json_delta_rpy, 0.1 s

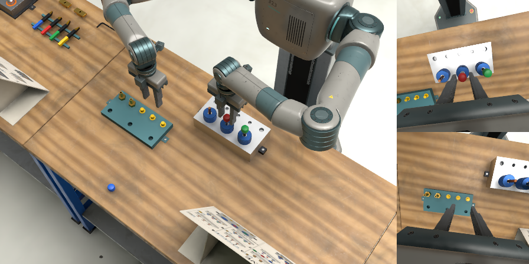R 563 -240 171, 0 0 -100, 0 100 0, 48. L 453 -4 140, 0 0 -100, 3 100 0, 38. Base. Camera 1227 569 1701, -37 -34 -86, -62 78 -4

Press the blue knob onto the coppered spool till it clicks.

{"right": {"position": {"x": 25.5, "y": 4.0, "z": 0.2}, "rotation": {"roll": -0.1, "pitch": -1.3, "yaw": -1.8}}, "left": {"position": {"x": 0.7, "y": 1.3, "z": 9.3}}}
